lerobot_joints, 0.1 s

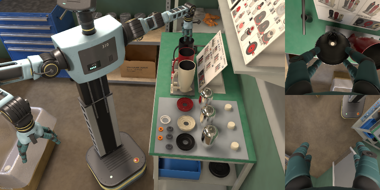R joints 8 106 3 110 -71 95 111, 380 -417 496, 0 0 -100, 0 100 0, 112, tips 19 -66 131, 19 66 131, -19 66 131, -19 -66 131. L joints -53 53 88 37 -125 89 -122, -66 774 271, 0 0 -100, 85 -53 0, 59, tips 19 38 131, 19 -38 131, -19 -37 131, -19 37 131. Torso joints 913. Base. Camera 1029 -362 1284, -58 38 -72, 58 81 -4
{"right_j1.pos": 7.8, "right_j2.pos": 105.9, "right_j3.pos": 3.4, "right_j4.pos": 110.4, "right_j5.pos": -71.1, "right_j6.pos": 94.9, "right_j7.pos": 110.6, "right_grip.pos": 100, "right_thumb_x.pos": 18.6, "right_thumb_y.pos": -65.9, "right_thumb_z.pos": 131.2, "right_index_x.pos": 18.6, "right_index_y.pos": 65.7, "right_index_z.pos": 131.2, "right_middle_x.pos": -18.6, "right_middle_y.pos": 65.7, "right_middle_z.pos": 131.2, "right_ring_x.pos": -18.6, "right_ring_y.pos": -65.7, "right_ring_z.pos": 131.2, "left_j1.pos": -53.2, "left_j2.pos": 52.6, "left_j3.pos": 88.1, "left_j4.pos": 36.8, "left_j5.pos": -125.2, "left_j6.pos": 88.8, "left_j7.pos": -121.9, "left_grip.pos": 53, "left_thumb_x.pos": 19.1, "left_thumb_y.pos": 37.9, "left_thumb_z.pos": 131.4, "left_index_x.pos": 18.6, "left_index_y.pos": -37.5, "left_index_z.pos": 131.0, "left_middle_x.pos": -18.6, "left_middle_y.pos": -37.2, "left_middle_z.pos": 131.0, "left_ring_x.pos": -18.6, "left_ring_y.pos": 36.9, "left_ring_z.pos": 131.0, "t1.pos": 913.4, "forward.pos": 0.0, "left.pos": 0.0, "turn_left.pos": 0.0}

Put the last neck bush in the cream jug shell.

{"right_j1.pos": 7.8, "right_j2.pos": 105.9, "right_j3.pos": 3.4, "right_j4.pos": 110.4, "right_j5.pos": -71.1, "right_j6.pos": 94.9, "right_j7.pos": 110.6, "right_grip.pos": 100, "right_thumb_x.pos": 18.6, "right_thumb_y.pos": -65.8, "right_thumb_z.pos": 131.2, "right_index_x.pos": 18.6, "right_index_y.pos": 65.7, "right_index_z.pos": 131.2, "right_middle_x.pos": -18.6, "right_middle_y.pos": 65.7, "right_middle_z.pos": 131.2, "right_ring_x.pos": -18.6, "right_ring_y.pos": -65.7, "right_ring_z.pos": 131.2, "left_j1.pos": -53.2, "left_j2.pos": 52.2, "left_j3.pos": 88.1, "left_j4.pos": 37.6, "left_j5.pos": -125.2, "left_j6.pos": 89.0, "left_j7.pos": -121.6, "left_grip.pos": 53, "left_thumb_x.pos": 19.1, "left_thumb_y.pos": 37.9, "left_thumb_z.pos": 131.4, "left_index_x.pos": 18.6, "left_index_y.pos": -37.9, "left_index_z.pos": 131.1, "left_middle_x.pos": -18.6, "left_middle_y.pos": -37.9, "left_middle_z.pos": 131.0, "left_ring_x.pos": -18.6, "left_ring_y.pos": 37.2, "left_ring_z.pos": 131.0, "t1.pos": 913.3, "forward.pos": 0.0, "left.pos": 0.0, "turn_left.pos": 0.0}
